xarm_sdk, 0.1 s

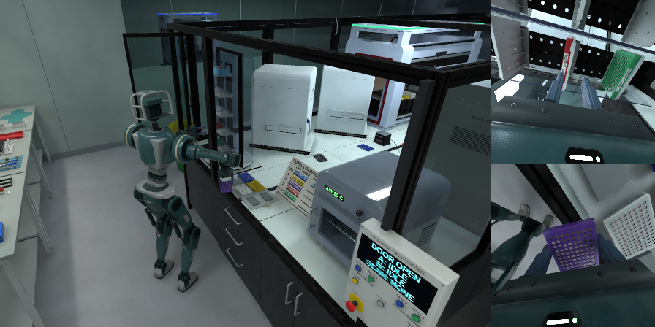R 299 -347 71, 0 0 -100, 59 -81 -1, 82. L 590 33 320, 85 -52 0, 0 0 -100, 34. Base. Camera -1261 -1384 1254, 77 43 -48, 49 -87 0
right.set_servo_cartesian([299.0, -346.9, 71.0, -179.6, 0.0, 36.2])
right.set_gripper_position(634)
left.set_servo_cartesian([589.6, 32.8, 319.6, -90.1, 0.0, -121.5])
left.set_gripper_position(265)
base.move(0.0, 0.0, 0.0)

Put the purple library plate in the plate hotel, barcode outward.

right.set_servo_cartesian([282.2, -293.1, 71.1, -179.5, 0.0, 31.8])
right.set_gripper_position(566)
left.set_servo_cartesian([544.4, 44.5, 303.3, -89.7, -0.3, -124.7])
base.move(-0.1, 0.2, 0.0)
